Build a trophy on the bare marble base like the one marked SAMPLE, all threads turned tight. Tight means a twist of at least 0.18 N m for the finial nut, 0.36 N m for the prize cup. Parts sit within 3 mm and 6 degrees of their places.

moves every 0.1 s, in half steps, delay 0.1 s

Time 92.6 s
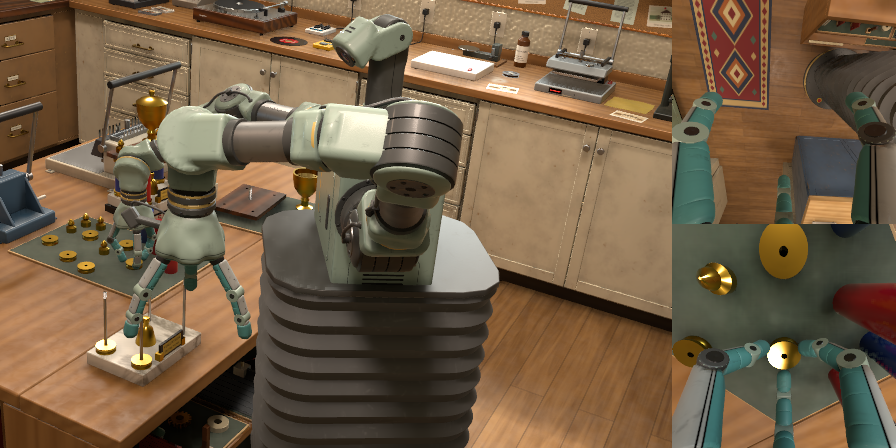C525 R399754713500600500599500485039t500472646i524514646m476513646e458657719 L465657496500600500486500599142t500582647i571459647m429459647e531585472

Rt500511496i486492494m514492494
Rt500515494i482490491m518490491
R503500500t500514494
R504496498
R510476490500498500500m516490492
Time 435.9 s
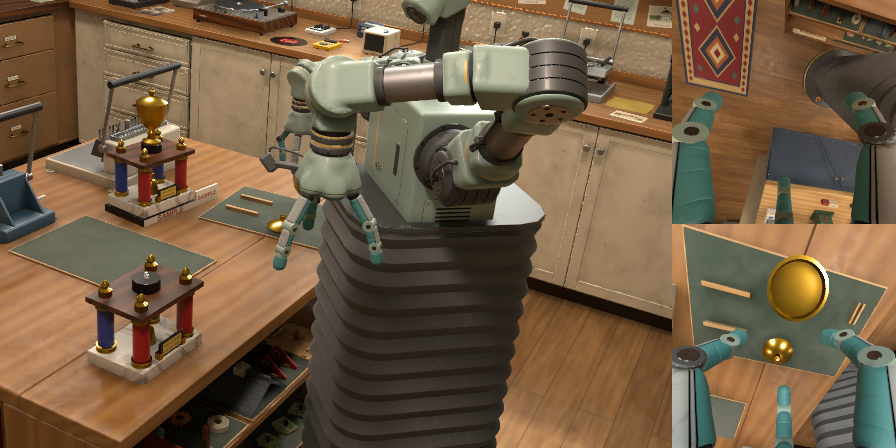C525 R491718808500600499580500440091t500447646i546527647m454527646e554642782 L507647533500600500472500596142t500582647i571459647m429459647e575575520

R528516568
R516508536
hold
hold
hold
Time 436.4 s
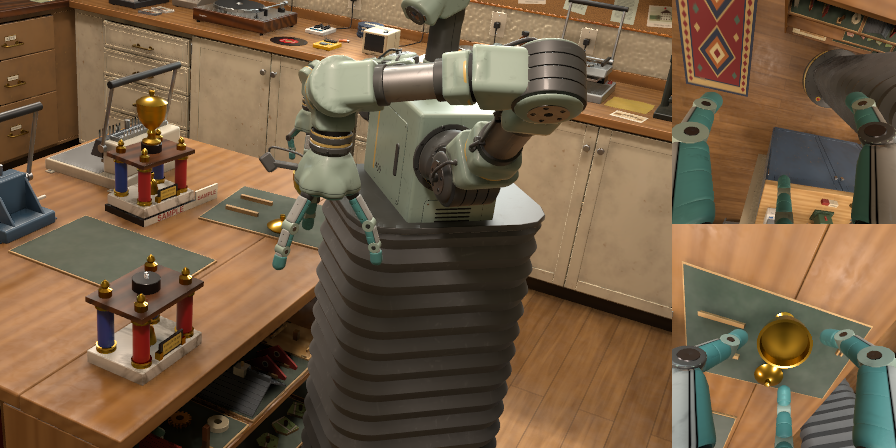C525 R497722823500600499583500445091t500447646i546527647m454527646e551643782 L507647534500600500472500596142t500582647i571459647m429459647e575575520

hold
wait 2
R502496497
hold
R503496495
hold
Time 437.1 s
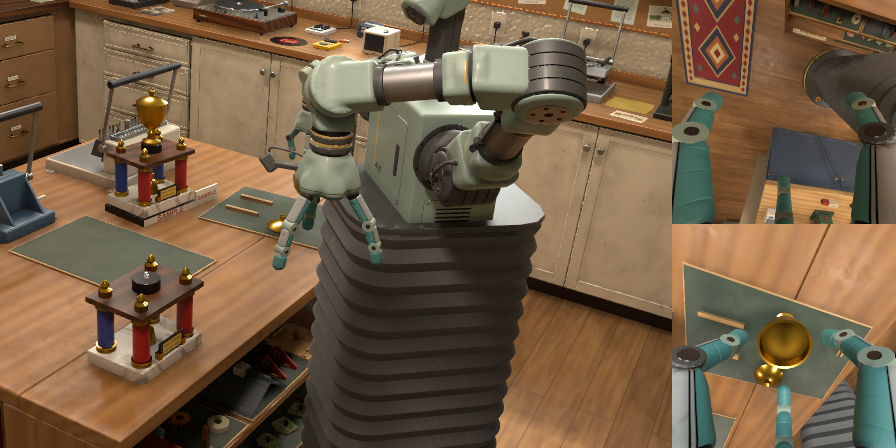C525 R497722822500600500583500445091t500447646i546527647m454527646e551643782 L507647534500600500472500596142t500582647i571459647m429459647e575575520

hold
hold
R501514498
R501530498
R502542497
R502548497t500505500i496498500m504498500
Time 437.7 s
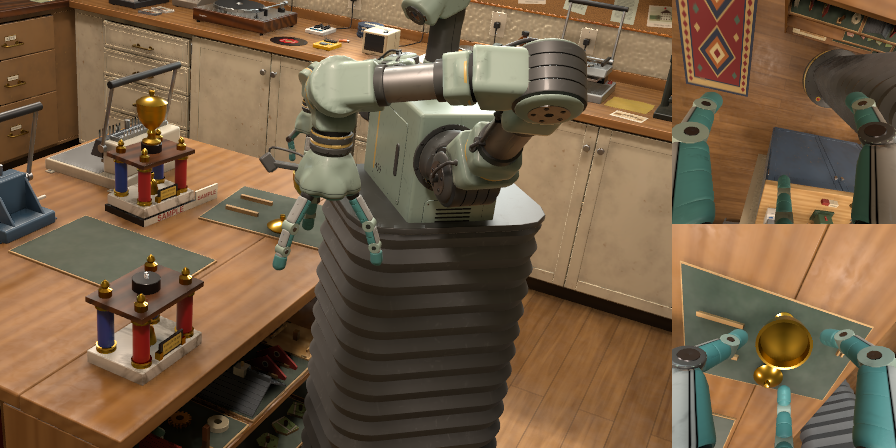C525 R497724822500600500583500445091t500447646i546527647m454527646e551644782 L507647533500600500472500596142t500582647i571459647m429459647e575575520

R502546497t500513500i490494500m511494500
R501542498i490494500m511494500
R501528498t500503500i495497500m505497500
R503516500t500514497i480489495m518489496
Rt500526493i465481487m533481488
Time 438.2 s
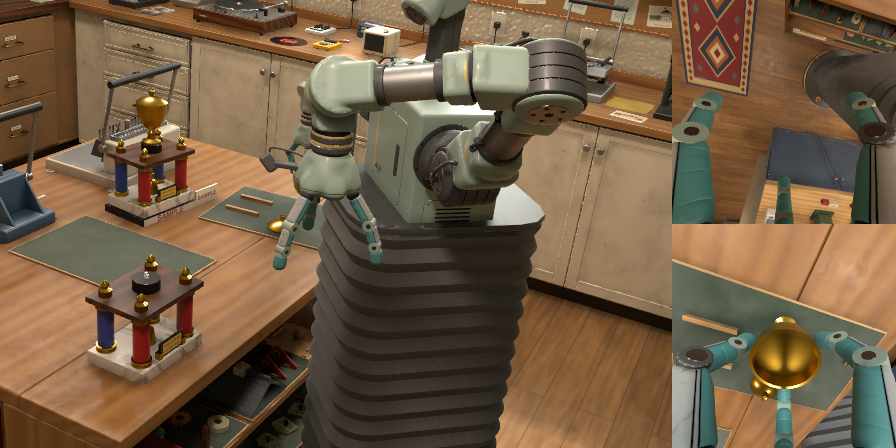C525 R496732822500600500583500445075t500455646i541523647m460523646e549648782 L507647533500600500472500596142t500582647i571459647m429459647e575575520

Rt500533489i459477482m540478482
hold
hold
R497480483500492500500t500530490e510494500
R491456467500482500500e523478499
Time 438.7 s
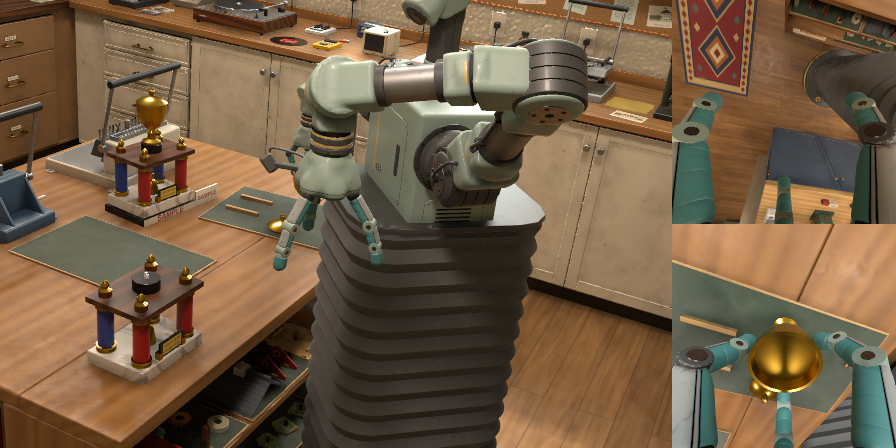C525 R496733822499600500583501445072t500458646i539522646m461522646e548648782 L507647533500600500472500596142t500582647i571459647m429459647e575575520

R480432435500462500500e526462501
R471416406500444500500e529448501
R460414379500428500500e522446501
R455416363500420500500e508446503
R450422355500414500500e495452504
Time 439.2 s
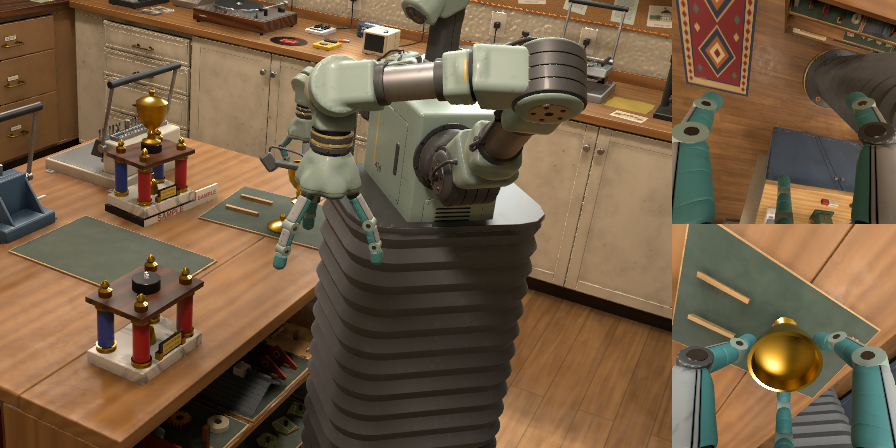C525 R492723810500600500594500467072t500457646i539522646m461522646e553642782 L507647534500600500472500596142t500582647i571459647m429459647e575575520

R450426352500412500500e484460506
R448426351500412500500e470462504
R451426351500412500500e459468506
R451428351500412500500e442470506
R451428351498410499500e429478507
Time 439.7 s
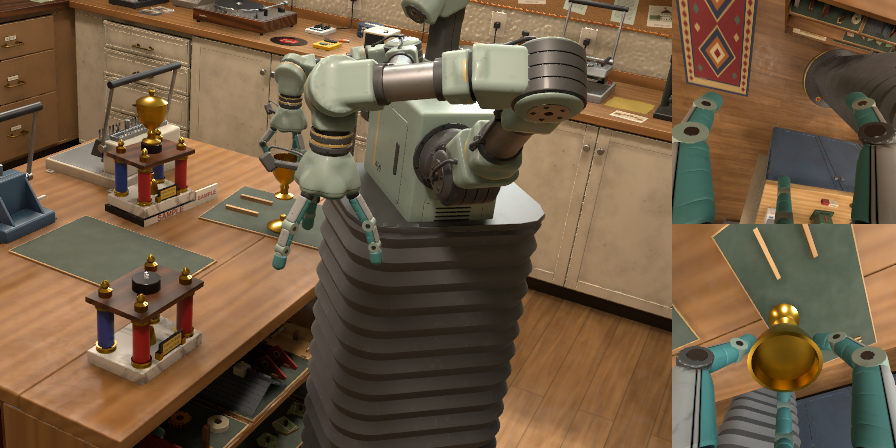C525 R481708782500600501597500524072t500457646i539522646m461522646e550633783 L507647534500600500472500596142t500582647i571459647m429459647e575575520

R451428351498410499500e418486506
R451428351498412499500
R451428351500412500500
R450428352500412500500
R450430352500412500500i460478482m540479482
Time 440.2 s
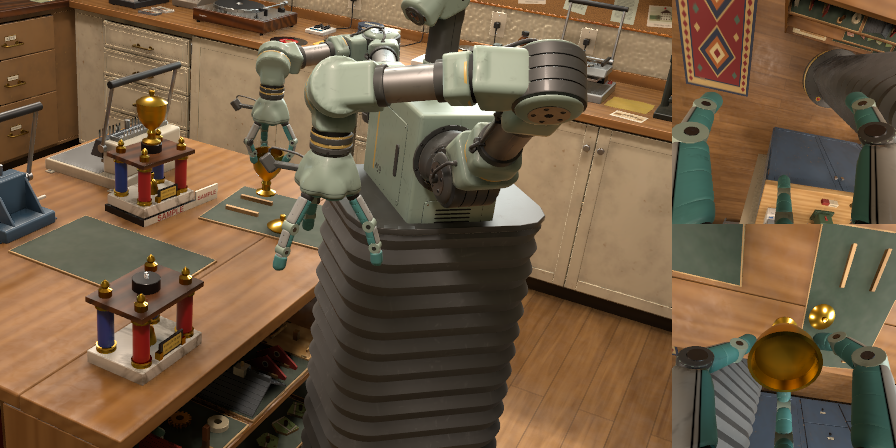C525 R471695754500600501566500575072t500457646i539522646m461522646e534630784 L507647533500600500472500596142t500582647i571459647m429459647e575575520

R451432351498410499500
R451440348498410499500
R448450344498408499500e323530442
R447466343500406500500e320524422 Le497498498
R446480340500404500500
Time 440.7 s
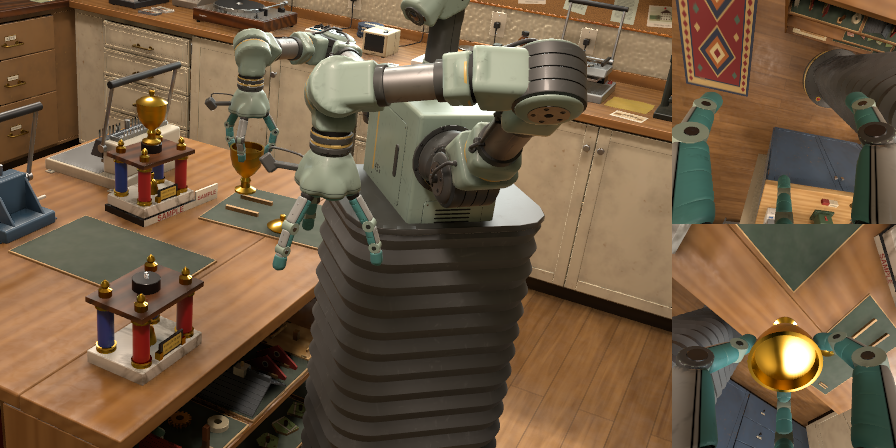C525 R461683725500600501512499599072t500458646i539522646m462522646e504634778 L507647533500600500472500596142t500582647i571459647m429459647e575575520

R445490339500404500500
R445494339499404502500
R446494337499404502500
R446496337499402502500
R446496337500402500500
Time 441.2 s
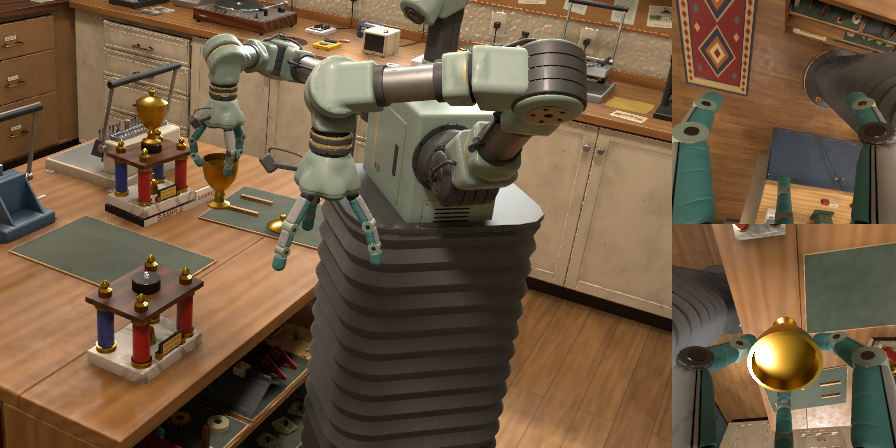C525 R449681694500600500450500587072t500458646i539522646m462522646e472636758 L507647533500600500472500596142t500582647i571459647m429459647e575575520

R445496339500402500500
R445496339500404500500
R446496340499404502500
R445496339497404500500
R445496342497402500500
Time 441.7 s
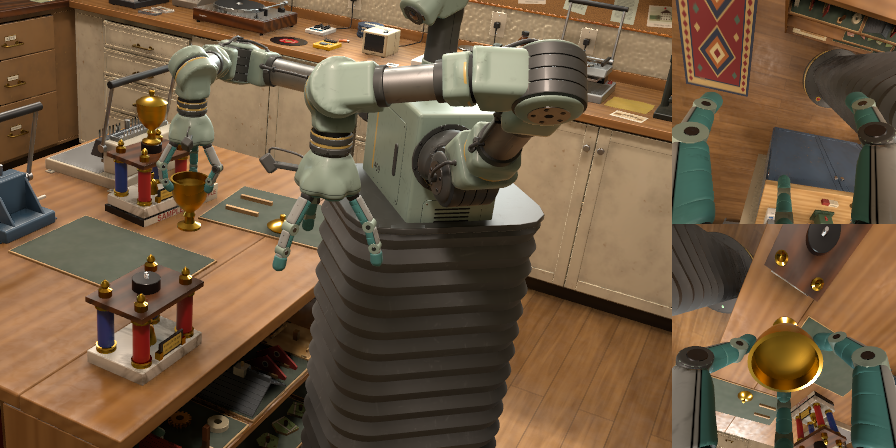C525 R438681663500600501408500539072t500458646i539522646m462522646e452633730 L507647533500600500472500596142t500582647i571459647m429459647e575575520

R446500344499404502500
R449504354499410502500e475482348
R457512374499422502500m540480482e486492368
R467516401499438502500e493502392
R479512439499460502500
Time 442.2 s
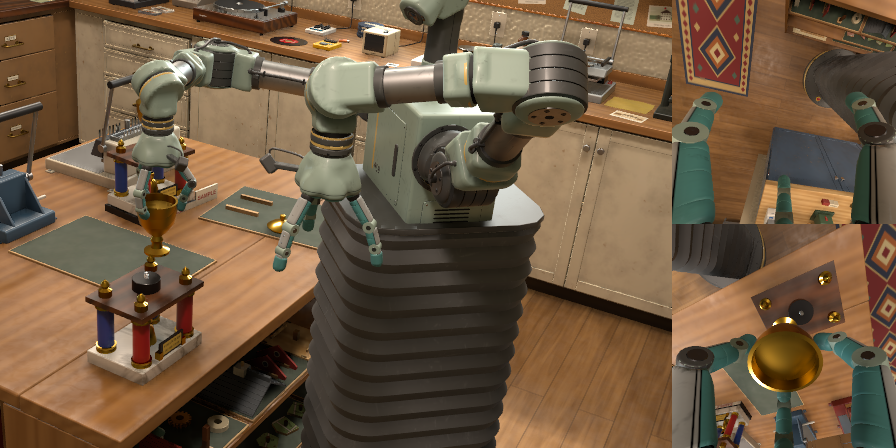C525 R427682633501600501402501478072t500458646i539522646m462522646e445628701 L507647533500600500472500596142t500582647i571459647m429459647e576575520

hold
hold
hold
hold
R502496501
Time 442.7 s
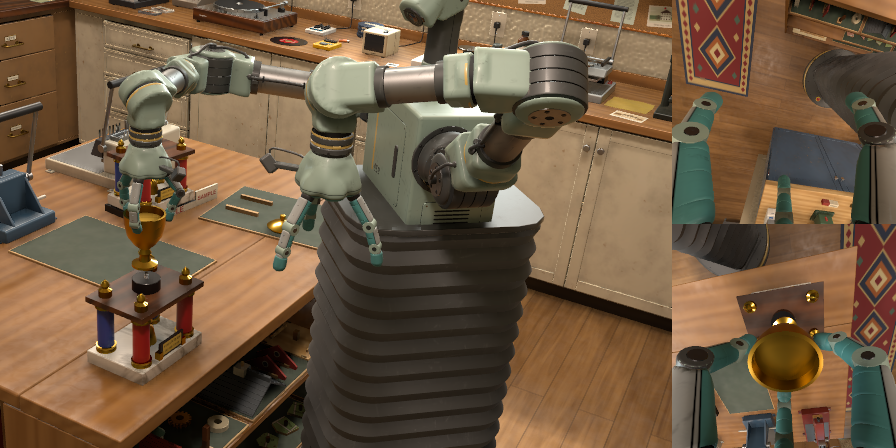C525 R424684625500600500408500462072t500458646i539522646m462523646e445628693 L507647533500600500472500596142t500582647i571459647m429459647e576575520

R502498501
R503512502
R507526505500498500500
R505534506
R505534506
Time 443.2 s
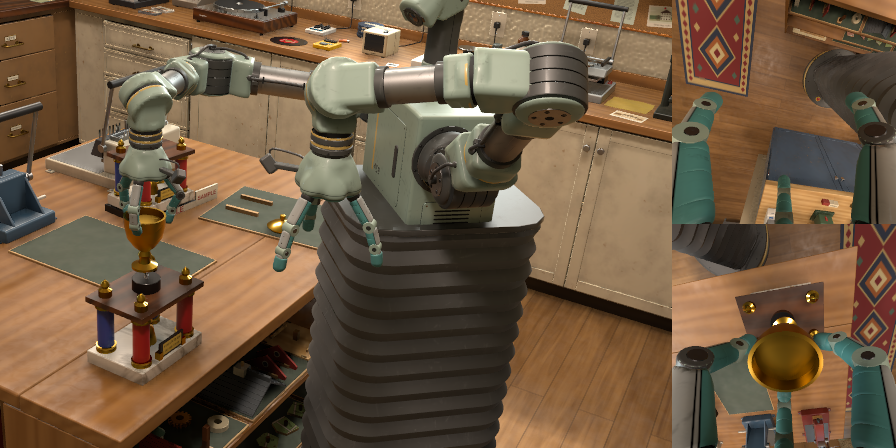C525 R424686625500600500408500462072t500458646i539522646m462523646e444629693 L507647533500600500472500596142t500582647i571459647m429459647e576576520

R504524505
Ri459479483
hold
hold
hold
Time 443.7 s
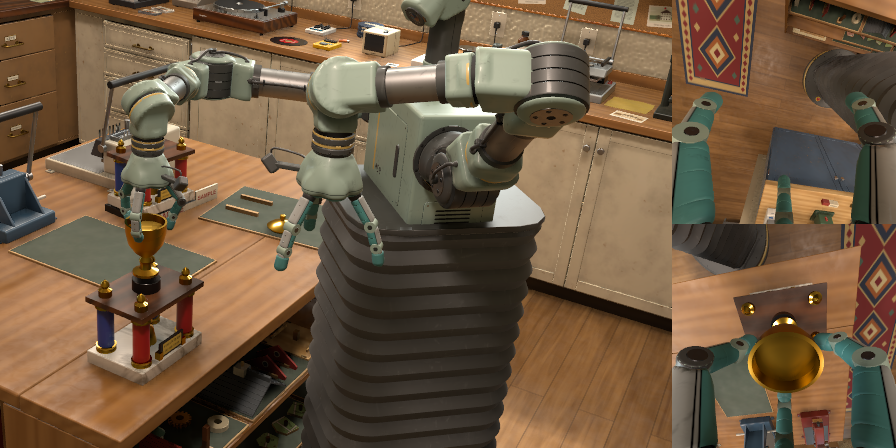C525 R424689625499600500408499461072t500458645i539523646m462523646e444631693 L508647533500600500472500596142t500582647i571459647m429459647e576576520

R502494504
R502478504
R502476504
hold
R505484503
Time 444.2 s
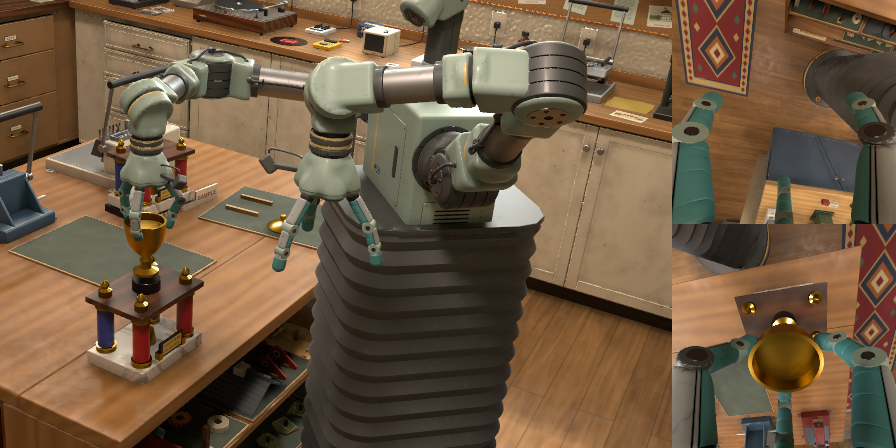C525 R424687625500600501408500461072t500458645i539523646m462523646e444630693 L507647533500600500472500596142t500582647i571459647m429459647e576576520

hold
hold
hold
hold
hold
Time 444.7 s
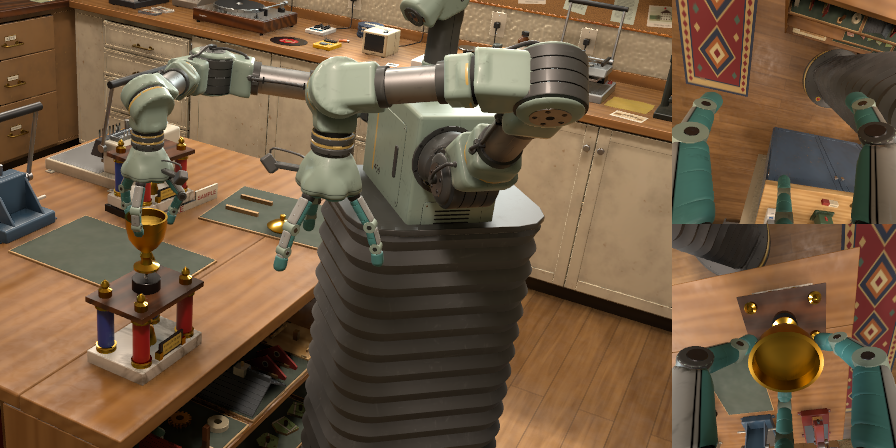C525 R425686625500600501408500461072t500458645i539523646m462523646e444629693 L507647533500600500472500596142t500582647i571459647m429459647e576576520

hold
R501496506
hold
hold
hold
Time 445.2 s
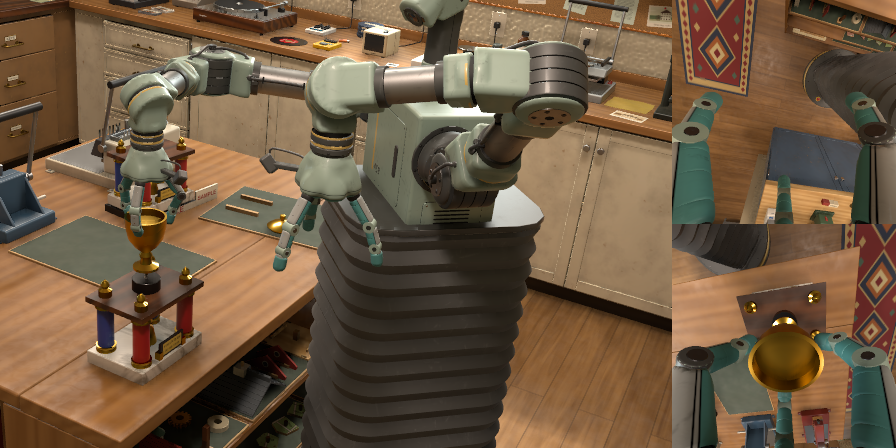C525 R424686626500600501408500461072t500458645i539523646m462523646e444629693 L507647533500600500472500596142t500582647i571459647m429459647e576576520

hold
R503508502499498502500
R506518502499496502500
R506526502
R506526502
R503520502
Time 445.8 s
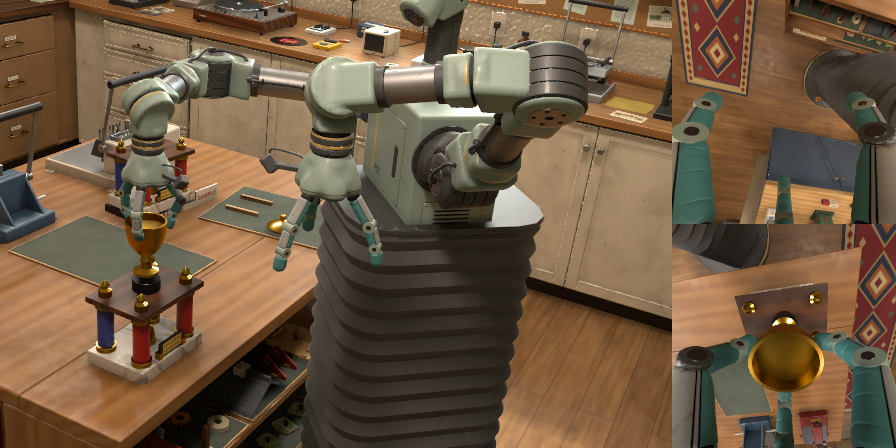C525 R425689626499600500409500460072t500458645i539523646m462523646e444630694 L507647533500600500472500596142t500582647i571459647m429459647e576576520

R503510502
R503502502500498500500
hold
hold
hold
R503502502500548500500t500526492i462481485m537482485e500520497
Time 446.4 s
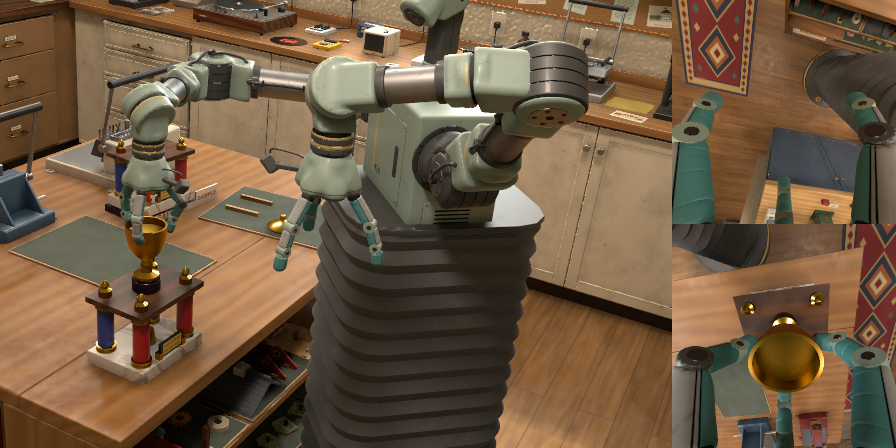C525 R425690626499600500409499459072t500458645i539523646m462523646e444632694 L507647533500600500472500596142t500582647i571459647m429459647e576576520

R502502501500598500500t500519496i470485491m530486491
R503502500500642500500t500515497i474489493m525489493
R501502498500660500500t500512498i478491495m521491495e501540488
R500504500500668500500t500510499i480493496m519492496
R500504500500670500500t500508499i483494497m517493497
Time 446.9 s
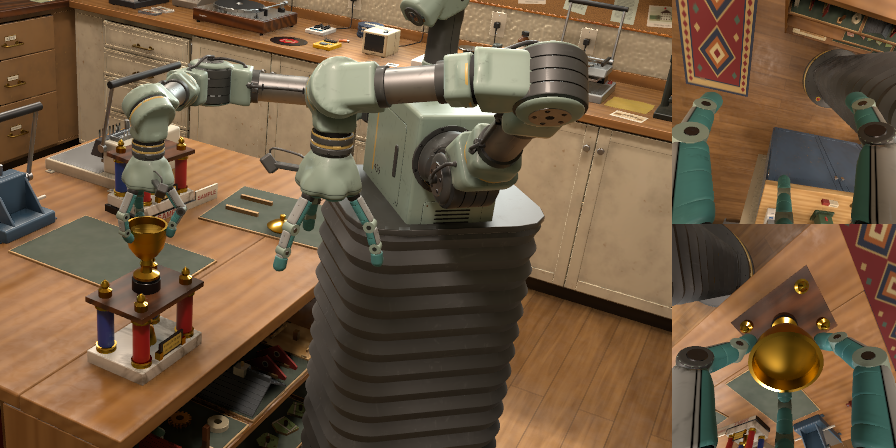C525 R425690625499600500401499516073t500458646i539523646m462524646e444635693 L507647533500600500472500596142t500582647i571459647m429459647e576575520

R499504502500670500500t500507499i484494497m515494497e502544487
R499504502500670500500t500506499i485495497m514495497
R498504503500670500500i486495498m513495498
R498502503500670500500t500505499e506548485
R497502505500666500500i487496498m513495498
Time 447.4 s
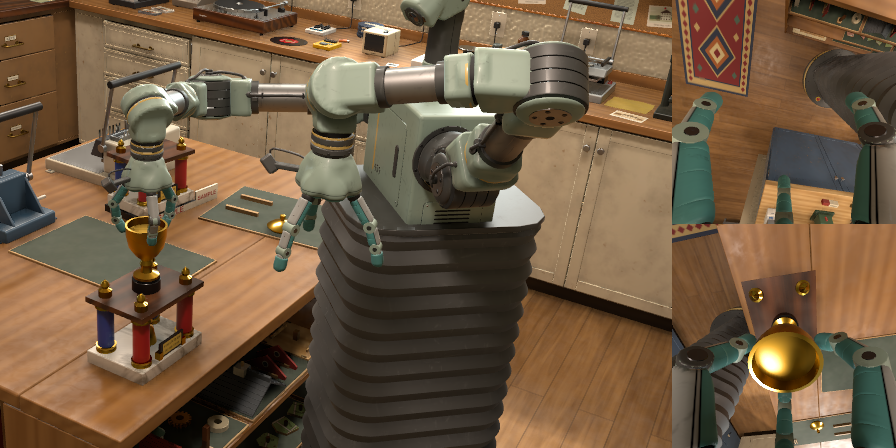C525 R424690625500600500470500596074t500457646i540524646m461524646e445643691 L507647533500600500472500596142t500582647i571459647m429459647e576576520

R498502506500662500500m512495498
R498504506500658500500e503522492
R500504507500656500500
R500502507500656500500t500504500e501508498
R500502507500656500500
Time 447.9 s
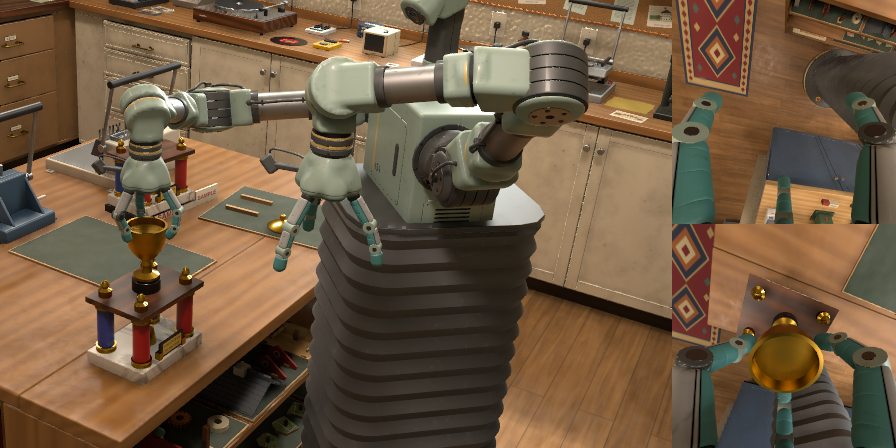C525 R424690625500600500569500572074t500457646i539524646m460524646e445649690 L507647533500600500472500596142t500582647i571459647m429459647e575575520

R500502507500654500500e501506498
R501504508500654500500i487495498m512496498e501508498
R503502507501654498500i488495499m512496499e502506501
R503502507501656498500i488495498e502506501
R503502507500656500500i487495498e502508501
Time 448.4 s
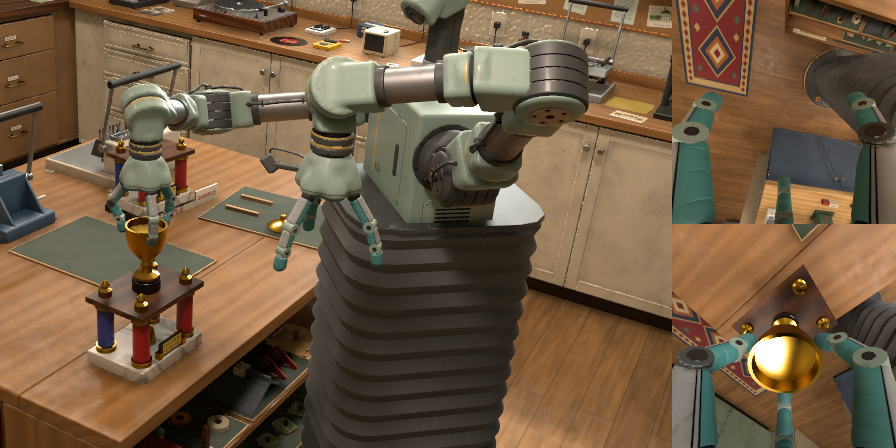C525 R424690625500600500598500480074t500457646i539524646m460524646e446650690 L507647533500600500472500596142t500582647i571459647m429459647e575575520

R505502506500656500500m513495498e502508501
R505502506500654500500i488496498e502508501
R505502506500654500500e501506498
R504502505498654499500m512495498e500502500
R505504503498656499500t500502500i494498500m506498500e500502500
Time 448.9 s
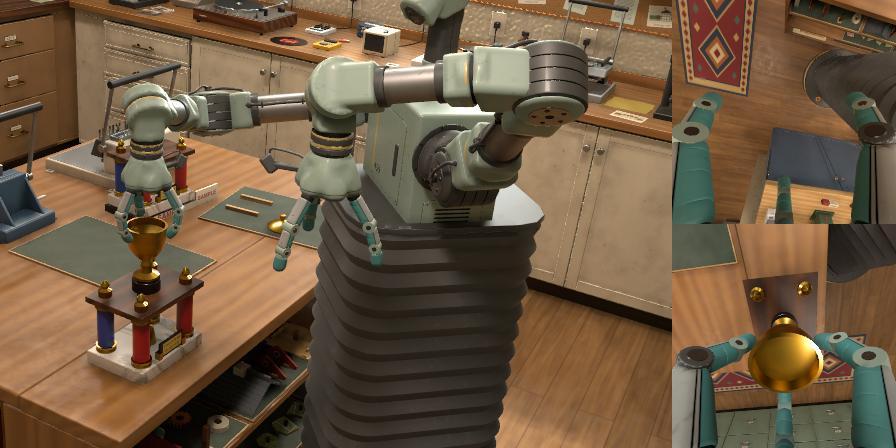C525 R424690626500600499535500406074t500457646i539524646m460524646e446651691 L507647533500600500472500596142t500582647i571459647m429459647e576575520

R505504503498656499500t500499500i500500501m499500500
R505504503500612500500t500498500i501501500m498501500e500500497
R502502504501522498500t500497500i502501500m497501500e495468507
R500498503500434500500t500496500i502502499m497501500e491438513
R499494504500372500500t500493500i505503500m495502500
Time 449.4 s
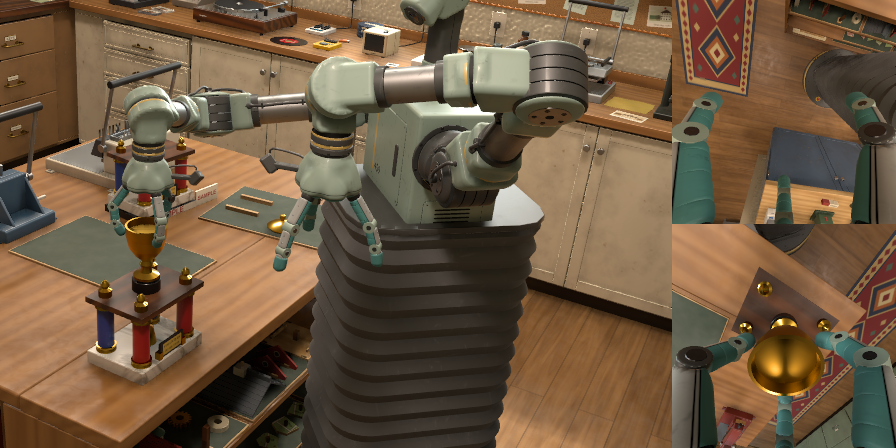C525 R425691626499600499454499411079t500455646i541524647m458525646e446651691 L507647533500600500472500596142t500582647i571459647m429459647e576575520

R500496503500346500500t500494500m497501500
R500496503500336500500i502501500
R500496500500334500500i501500500
R500498500500334500500
R502498501500334500500
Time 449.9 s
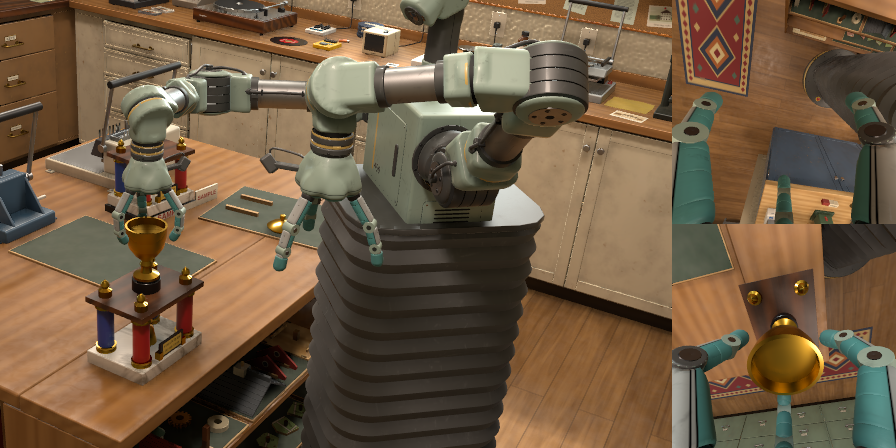C525 R424691626500600500545500411089t500448646i545527646m455527646e444639693 L507647533500600500472500596142t500582647i571459647m429459647e576575520

R502498501500332500500
R503496502500332500500e501472498
R503496502500332500500
R503496502499332502500
R503498502499332502500
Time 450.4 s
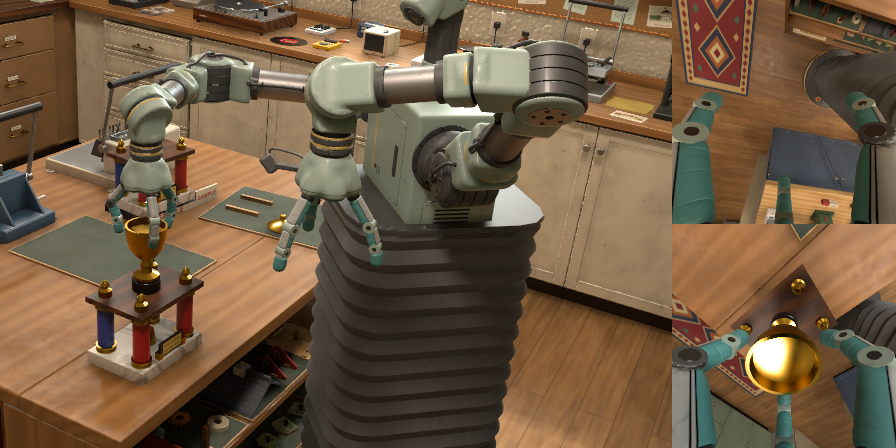C525 R424691625500600500599500490089t500447646i546527646m455527646e444632693 L507647533500600500472500596142t500582647i571459647m429459647e576575520

R500498503499332502500
R502498504500332500500
R500498503500332500500
R503498502500332500500
R502496504500332500500
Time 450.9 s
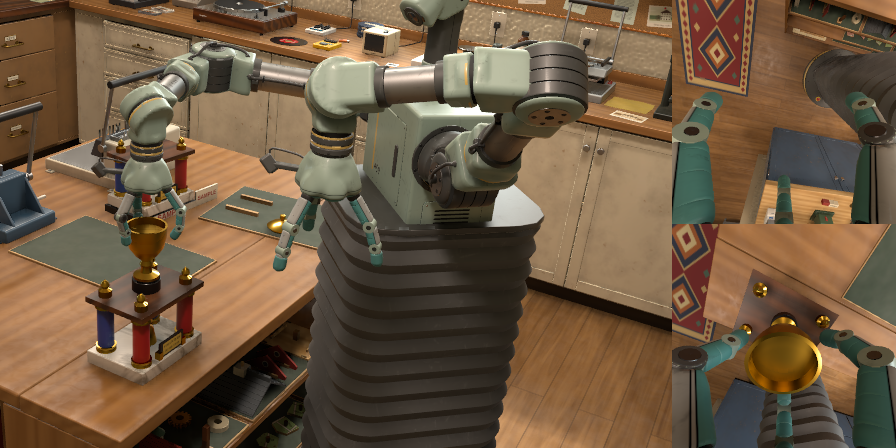C525 R424691625500600500543500590089t500447646i546527646m455527646e445626693 L507647533500600500472500596142t500582647i571459647m429459647e576575520

R502496504500332500500
R500496503500332500500
R500498503500332500500
R500498503500332500500
R503498502500332500500
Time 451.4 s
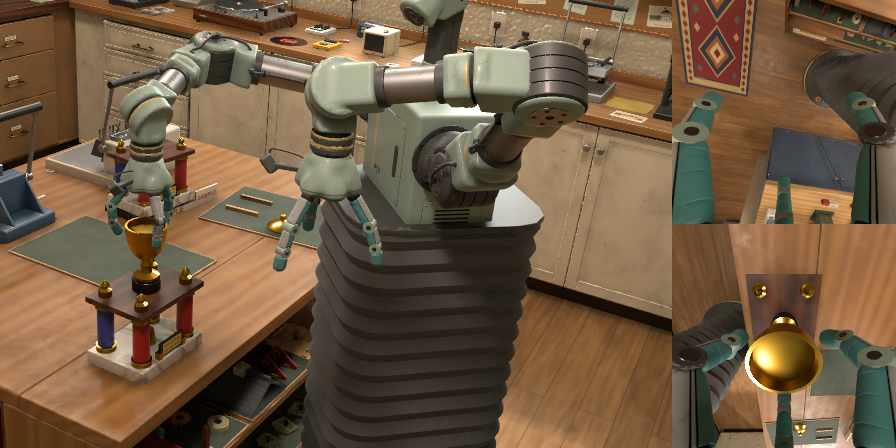C525 R424691625500600500438500579089t500447646i546527646m455527646e445621692 L507647533500600500472500596142t500582647i571459647m429459647e576575520

R503498502500332500500t500508500i493496500m507496500
R503498502500332500500t500512500i489494500m511493500
R502496504500354500500t500507500i494496500m506496500
R502498504500400500500i496498500m504498500
Rt500505499i493494499m508496499
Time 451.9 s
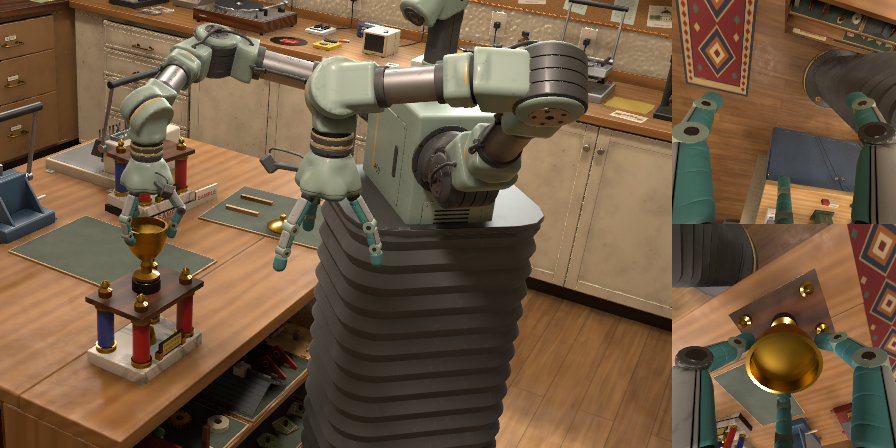C525 R424691625500600500402500481076t500455647i540524647m460523646e446617691 L507647533500600500472500596142t500582647i571459647m429459647e576575520

Rt500508499i489492498m511494499
hold
Rm510495498
Ri490492498
R503498502498522499500e497512498
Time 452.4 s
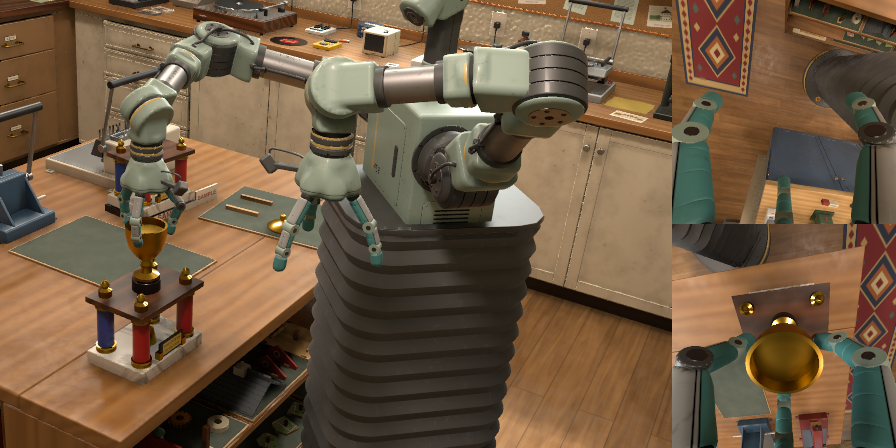C525 R424691625500600500409500459074t500455647i540524647m462522646e446617691 L507647533500600500472500596142t500582647i571459647m429459647e576575520

R503498502498568499500
R503498502498616499500
R503498502500648500500
R503498502500662500500
R503496502500666500500
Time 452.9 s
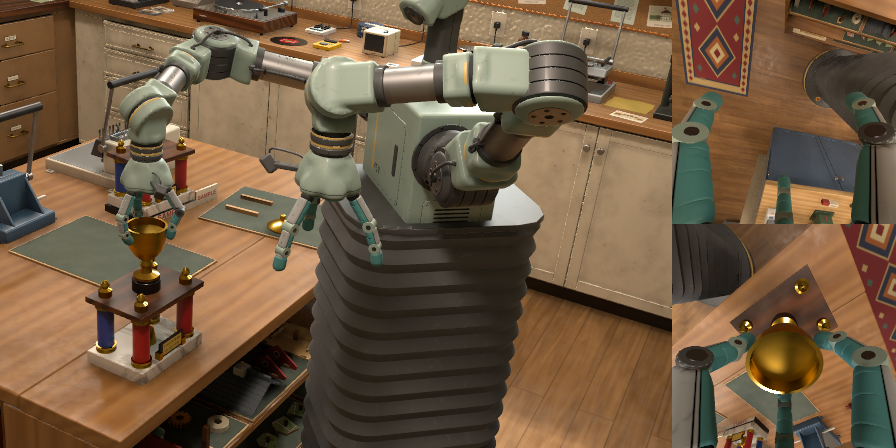C525 R424691625500600500401500515074t500455647i540523646m462523646e446618692 L507647533500600500472500596142t500582647i571459647m429459647e576575520

R503496502500668500500e496526502
R503498502500668500500
R502498501500668500500
R502498501500668500500
R500498503500668500500
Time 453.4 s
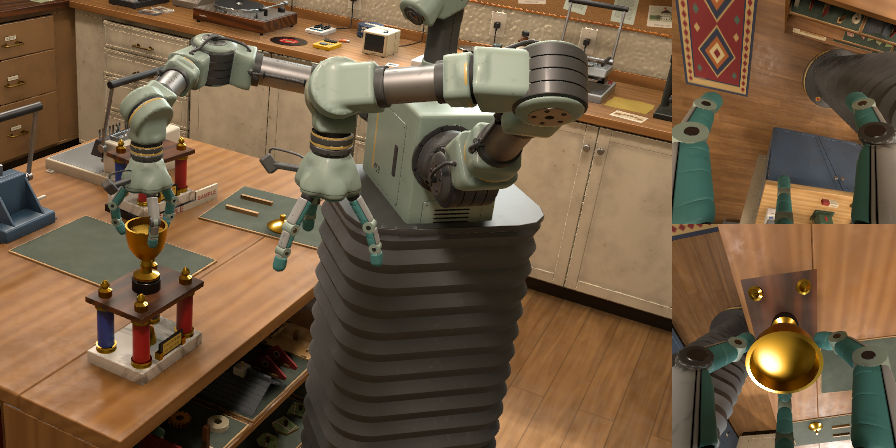C525 R424691625500600500469500595074t500455647i540523646m462523646e445623692 L507647533500600500472500596142t500582647i571459647m429459647e576575520

R500496503500668500500i489494498m508494499
R500498503500670500500
R500498503500670500500e497532498
R500498503502670501500
R502498504502668501500
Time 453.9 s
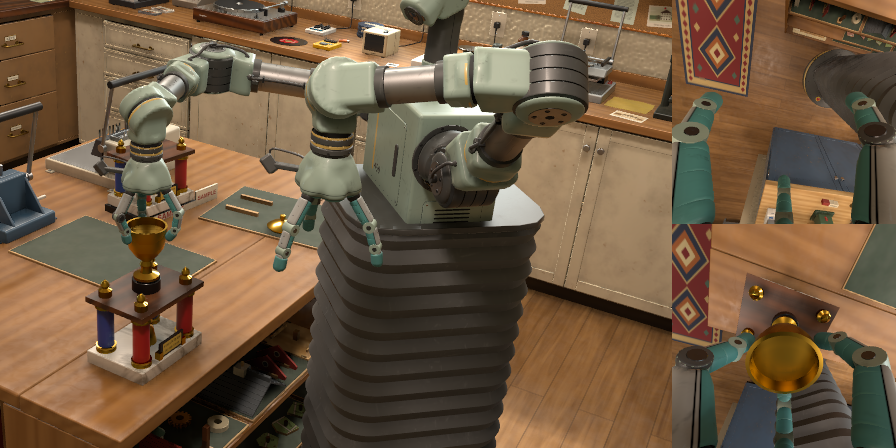C525 R424691625500600500572500570074t500455647i540523646m462523646e445627693 L507647533500600500472500596142t500582647i571459647m429459647e576575520

R502498504500668500500
R502498504500668500500
R502498504500668500500e498538496
R502498504500670500500
R502498504500670500500
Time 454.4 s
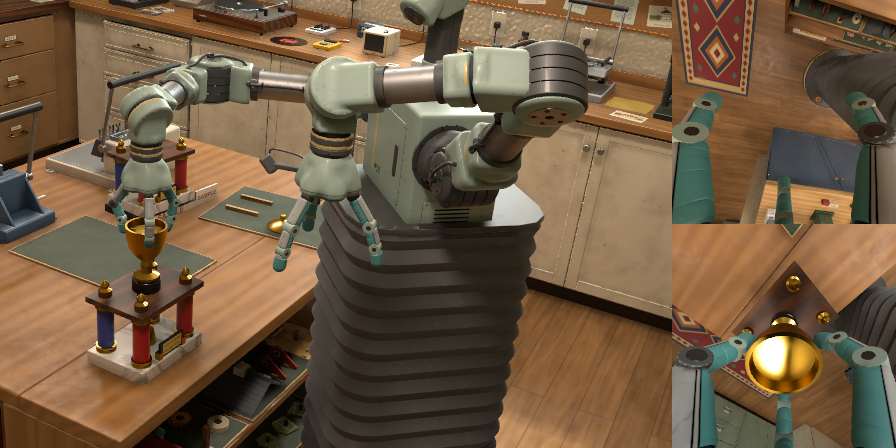C525 R424691625500600500594500467074t500455647i540523646m462522646e444633693 L507647533500600500472500596142t500582647i571459647m429459647e576575520

R502498504500670500500
R502498504500668500500
R502498504500668500500
R502498504500668500500t500504499i495496499m505497499e504544488
R502498504498668499500t500501500i499500500m501500500
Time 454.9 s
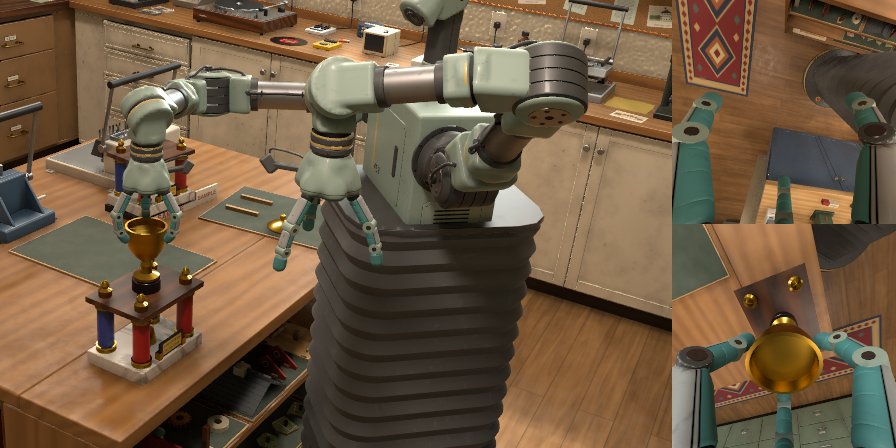C525 R424691625499600500511500401074t500455647i540523646m462522646e444640693 L507647533500600500472500596142t500582647i571459647m429459647e576575520

R502498504498624499500t500499500i501501500m499501500
R502496504500530500500t500497500i502501500m498501500
R503496502500438500500t500496500i503502500m497501500
R502496501500374500500t500494500i505503500m494503500
R502496501500346500500i504502500
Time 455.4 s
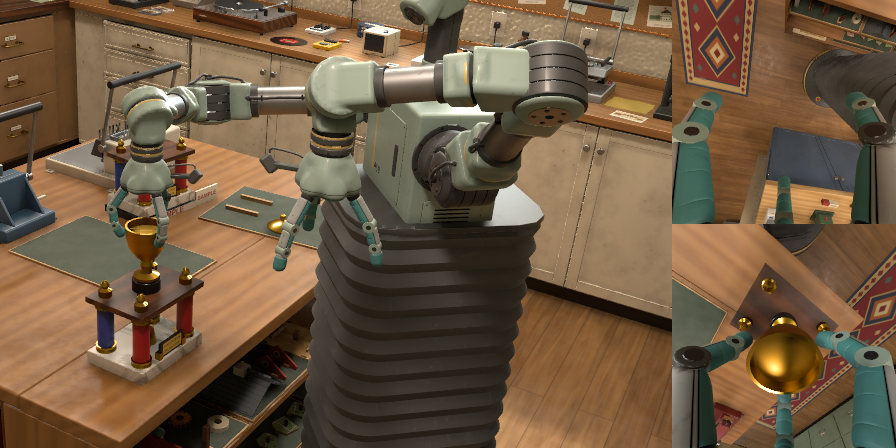C525 R424691625500600500472500404081t500451647i543525646m459524646e445645692 L507647533500600500472500596142t500582647i571459647m429459647e576575520

R500498503500336500500
R500496503500332500500
R502498504500332500500m499500500
R502496504500332500500
R502496504500332500500
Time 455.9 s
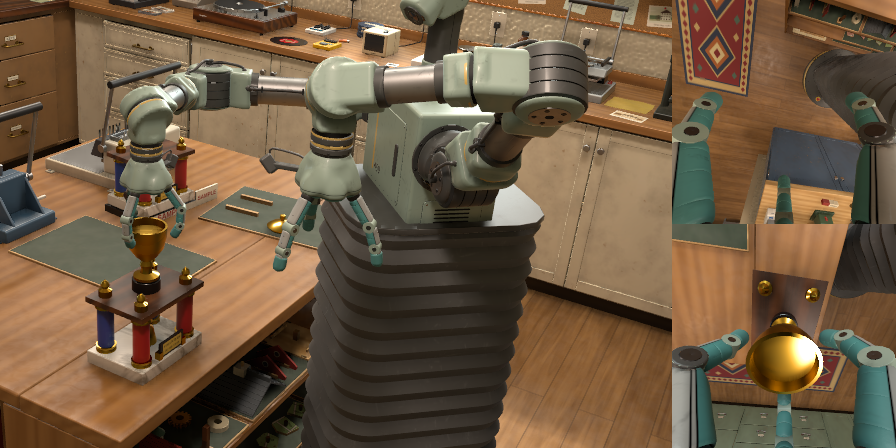C525 R424691625500600500572500430089t500447647i546526646m454527646e444637693 L507647533500600500472500596142t500582647i571459647m429459647e576575520

R502496504500332500500e501470498
R503498502500332500500
R503498502500332500500
R502498501500332500500
R500496503500332500500
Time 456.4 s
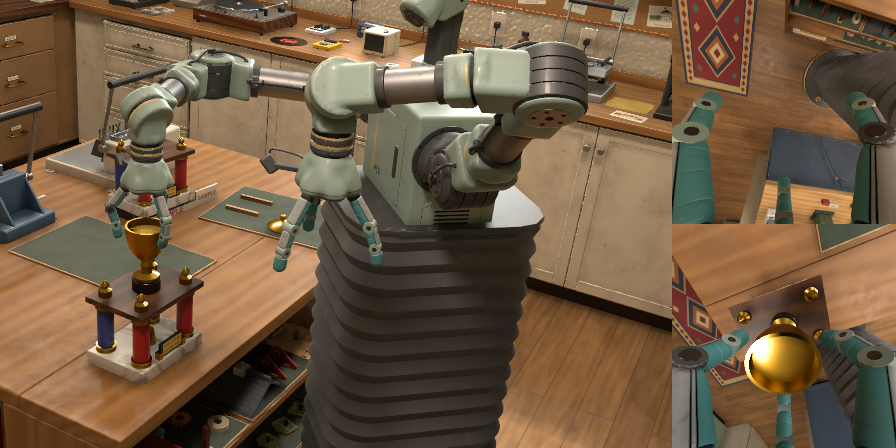C525 R424691625500600500594500534089t500447647i546526646m454527646e444630693 L507647533500600500472500596142t500582647i571459647m429459647e576576520

R500498503500332500500
R502498504498332499500
R502496504498332499500
R502496504498332499500
R502496504500332500500
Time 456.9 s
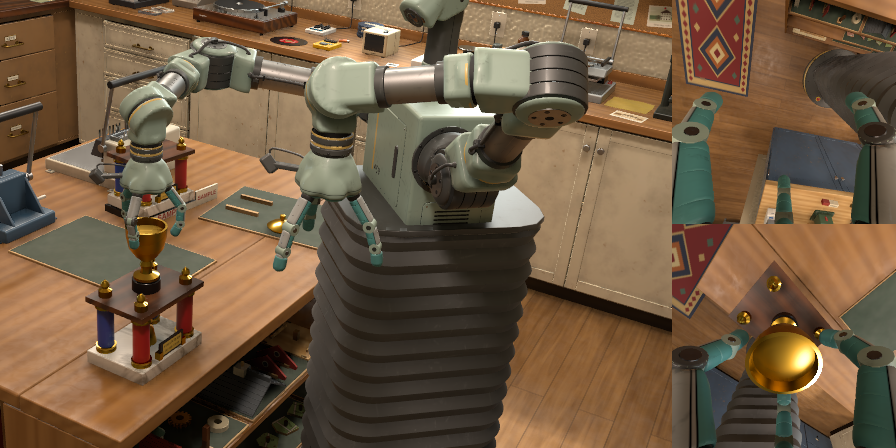C525 R424691625500600500511500599089t500447647i546526646m454527646e445625693 L507647533500600500472500596142t500582647i571459647m429459647e576576520

R503498502500332500500
R502498501499332502500
R502498501500332500500
R500498503500332500500
R502498504500332500500t500508500i493496500m507496500
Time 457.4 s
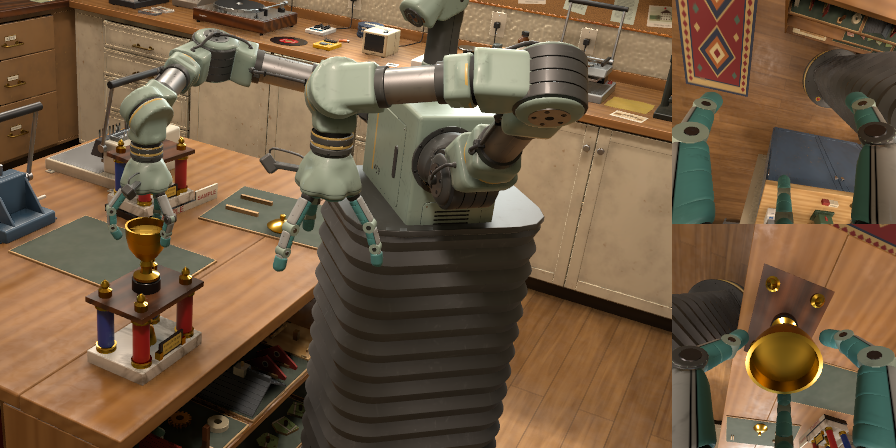C525 R424691625500600500416500554089t500447647i546526646m454526646e446620692 L507647533500600500472500596142t500582647i571459647m429459647e576576520

R502496504500332500500t500512500i489494500m511494500
R503498502500354500500t500507500i494496500m506496500
R500498503500400500500i496498500m504498500
Rt500505499i492494499m507496499
Rt500508498i489492498m511495498
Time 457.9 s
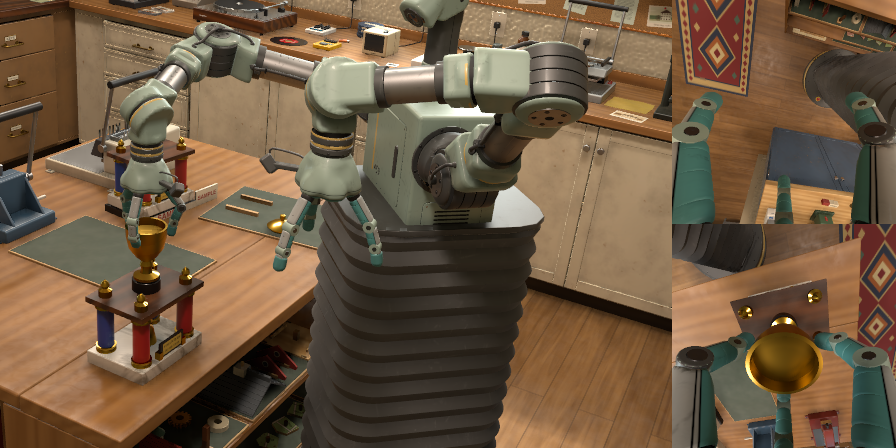C525 R424691625500600500407500464076t500454647i540524647m460523647e446617691 L507647533500600500472500596142t500582647i571459647m429459647e576576520

hold
R502496504
Ri490493498
R502496504500522500500
R502496504500568500500e496516502
R503496502500616500500
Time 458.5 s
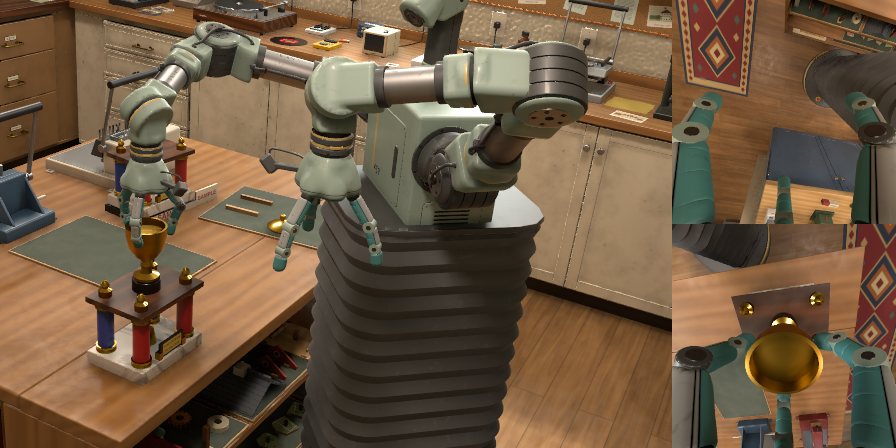C525 R424691625500600500408500460074t500455646i540523646m461522646e446617691 L507647533500600500472500596142t500582647i571459647m429459647e576576520

R503496502498648499500
R503496502500662500500
R503496502500666500500
R503496502500668500500
R502496504500668500500
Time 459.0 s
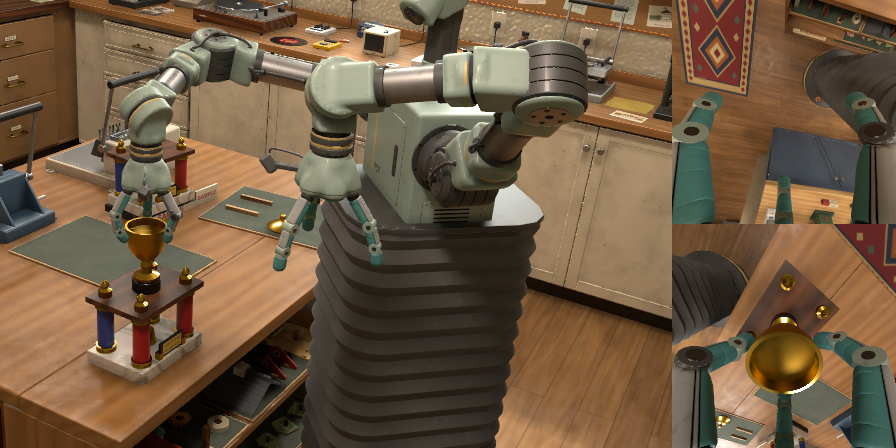C525 R424691625500600500411500546074t500455646i540522646m462523646e445620692 L507647533500600500472500596142t500582647i571459647m429459647e576575520

R502496504500668500500
R502496504500668500500
R502496504500670500500
R502496504500670500500m508494499e496532499
R502496504500670500500
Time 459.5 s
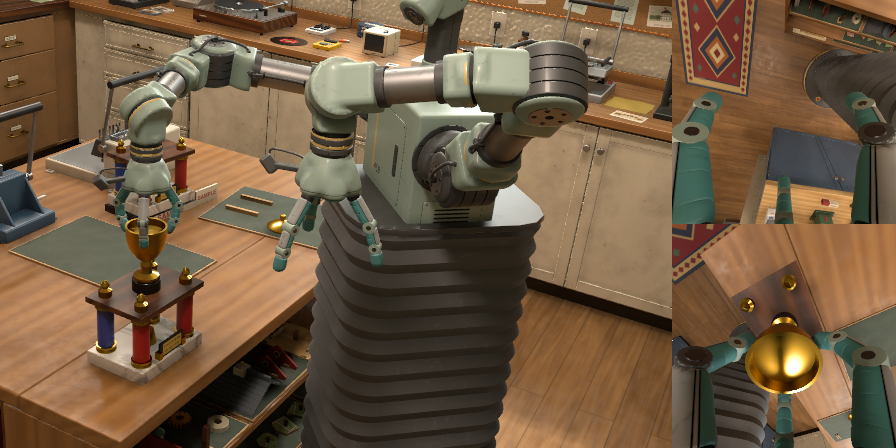C525 R424692625500600500502500600074t500455646i540522646m462523646e445624693 L507647533500600500472500596142t500582647i571459647m429459647e576575520

R500496503500668500500
R500496503500668500500
R502496504500668500500
R502496504502668501500
R502496504502668501500
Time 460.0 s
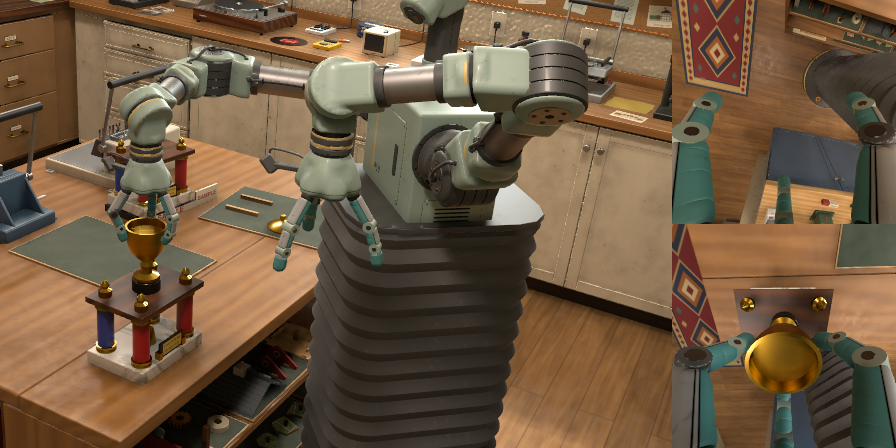C525 R424692625501600500591500542074t500455646i540523646m461522647e444630693 L507647533500600500472500596142t500582647i571459647m429459647e576575520

R502496504500668500500
R502496504500670500500
R502496504500670500500e500540490
R502496504500670500500
R502496504500668500500
